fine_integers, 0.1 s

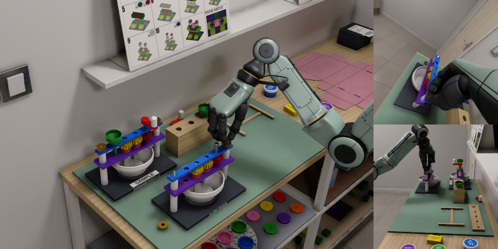R 551 89 178, 0 0 -100, 46 89 0, 6, tips 19 43 149, 31 68 150, 8 68 150, -13 48 80. Base. Camera 115 1134 1000, 39 -72 -57, -87 -49 3
55072,8937,17803,7359,30515,63,607,1941,4315,14895,3100,6818,14966,822,6845,14995,-1328,4804,7972,0,0,0

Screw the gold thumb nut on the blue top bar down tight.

54858,8932,17195,11558,29254,-103,640,1940,4345,14855,3131,6916,15008,827,6929,15038,-1330,4804,7981,-4,-1,-1
